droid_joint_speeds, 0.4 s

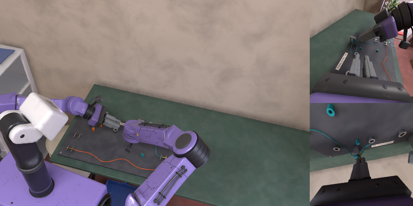R joints 121 27 45 113 37 55 -93, 578 -92 82, 68 8 -72, -9 100 2, 2. L joints 89 49 75 104 126 25 -60, 539 24 95, 25 -84 -49, -96 -29 0, 14. Torso joints 640. Base. Camera -242 -426 1196, 65 23 -73, 37 -93 4

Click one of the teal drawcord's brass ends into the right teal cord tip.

[-0.05, -0.05, -0.04, -0.01, -0.14, 0.03, 0.08, 1.00, 0.00, 0.00, 0.00, 0.00, 0.00, 0.00, 0.00, 0.85, 0.000, 0.000, 0.000, 0.000]
